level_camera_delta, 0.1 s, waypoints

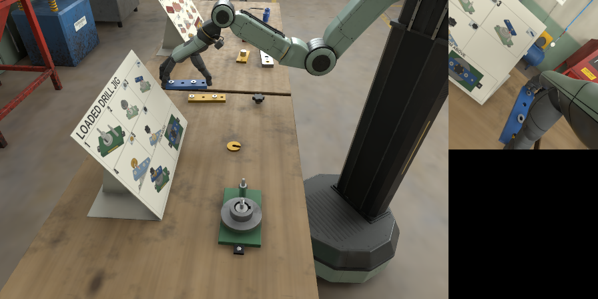R -131 537 986, -3 100 0, -100 -3 -2, 115, tips 20 -23 142, 28 134 145, 6 135 146, -16 125 146. Base. Camera 649, 0 65 76, 100 0 0

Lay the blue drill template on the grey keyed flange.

R585472429500467499500t498512503i500487505m500492501r500500500 B500500500
